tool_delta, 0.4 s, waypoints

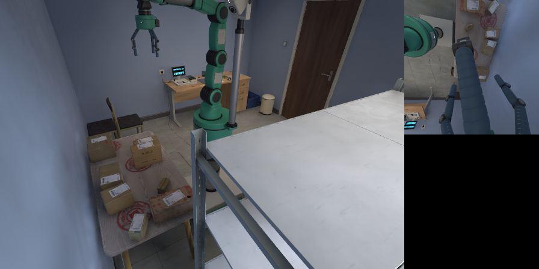R -304 237 1233, -2 100 -1, -15 -2 -99, 128. Camera 1190, 0 53 85, 100 0 0

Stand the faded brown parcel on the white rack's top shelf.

R499581639490498529497
